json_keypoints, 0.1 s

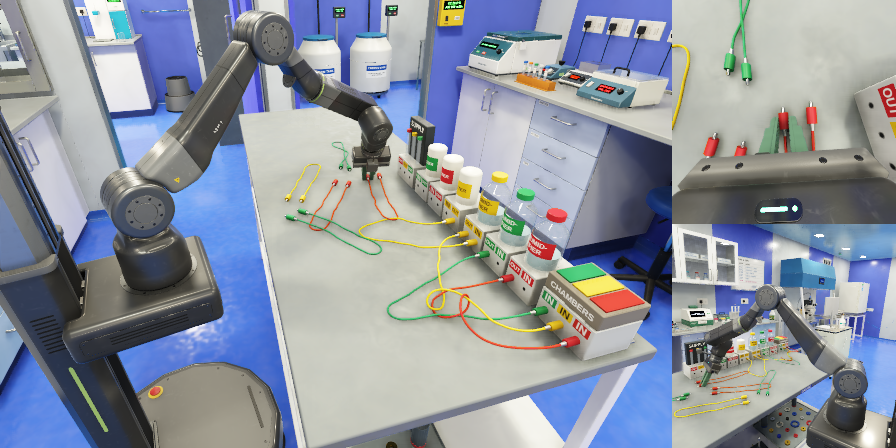R 712 171 16, 17 44 -88, 93 -37 0, 13. Base. Camera 125 -812 547, 37 77 -53, 90 -44 -2
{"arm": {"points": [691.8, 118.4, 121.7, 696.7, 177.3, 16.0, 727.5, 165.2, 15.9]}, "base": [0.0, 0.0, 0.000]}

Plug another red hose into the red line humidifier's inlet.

{"arm": {"points": [692.6, 117.9, 139.6, 703.7, 174.4, 33.9, 722.4, 167.1, 33.8]}, "base": [0.1, 0.0, 0.000]}
